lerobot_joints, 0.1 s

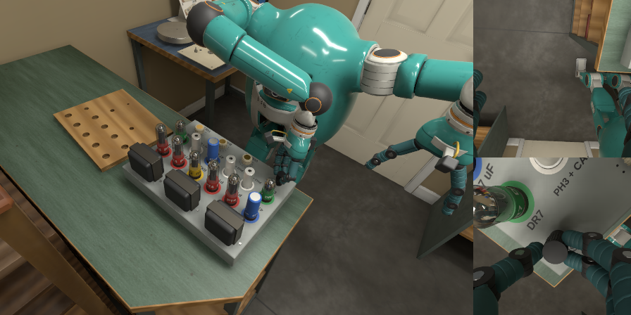R joints 119 11 -86 92 95 -77 -117, 342 160 95, 16 0 -99, -74 -66 -12, 16, tips 0 -16 145, 12 18 147, -12 18 146. L joints 101 107 -64 114 -64 104 -56, 342 401 274, 0 0 -100, 0 -100 0, 126, tips 0 75 145, 12 -74 147, -12 -74 147. Torso joints 467. Base. Camera 824 298 650, -59 -35 -73, -61 79 11
{"right_j1.pos": 119.4, "right_j2.pos": 11.3, "right_j3.pos": -86.4, "right_j4.pos": 91.9, "right_j5.pos": 95.1, "right_j6.pos": -76.8, "right_j7.pos": -116.6, "right_grip.pos": 13, "right_thumb_x.pos": 0.0, "right_thumb_y.pos": -15.6, "right_thumb_z.pos": 145.1, "right_index_x.pos": 11.5, "right_index_y.pos": 17.5, "right_index_z.pos": 146.6, "right_middle_x.pos": -11.5, "right_middle_y.pos": 17.8, "right_middle_z.pos": 146.5, "left_j1.pos": 100.6, "left_j2.pos": 107.3, "left_j3.pos": -64.2, "left_j4.pos": 113.7, "left_j5.pos": -64.5, "left_j6.pos": 103.6, "left_j7.pos": -56.0, "left_grip.pos": 100, "left_thumb_x.pos": 0.0, "left_thumb_y.pos": 75.1, "left_thumb_z.pos": 145.4, "left_index_x.pos": 11.5, "left_index_y.pos": -74.0, "left_index_z.pos": 146.6, "left_middle_x.pos": -11.5, "left_middle_y.pos": -74.0, "left_middle_z.pos": 146.6, "t1.pos": 467.2, "forward.pos": 0.0, "left.pos": 0.0, "turn_left.pos": 0.0}

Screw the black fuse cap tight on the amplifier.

{"right_j1.pos": 120.2, "right_j2.pos": 11.7, "right_j3.pos": -87.2, "right_j4.pos": 92.1, "right_j5.pos": 95.8, "right_j6.pos": -75.9, "right_j7.pos": -89.4, "right_grip.pos": 0, "right_thumb_x.pos": 0.0, "right_thumb_y.pos": -7.8, "right_thumb_z.pos": 142.6, "right_index_x.pos": 11.5, "right_index_y.pos": 8.2, "right_index_z.pos": 143.7, "right_middle_x.pos": -11.5, "right_middle_y.pos": 10.9, "right_middle_z.pos": 144.5, "left_j1.pos": 100.6, "left_j2.pos": 107.4, "left_j3.pos": -64.2, "left_j4.pos": 113.7, "left_j5.pos": -64.4, "left_j6.pos": 103.6, "left_j7.pos": -56.0, "left_grip.pos": 100, "left_thumb_x.pos": 0.0, "left_thumb_y.pos": 75.1, "left_thumb_z.pos": 145.4, "left_index_x.pos": 11.5, "left_index_y.pos": -74.0, "left_index_z.pos": 146.6, "left_middle_x.pos": -11.5, "left_middle_y.pos": -74.0, "left_middle_z.pos": 146.6, "t1.pos": 466.7, "forward.pos": 0.1, "left.pos": 0.0, "turn_left.pos": 0.0}
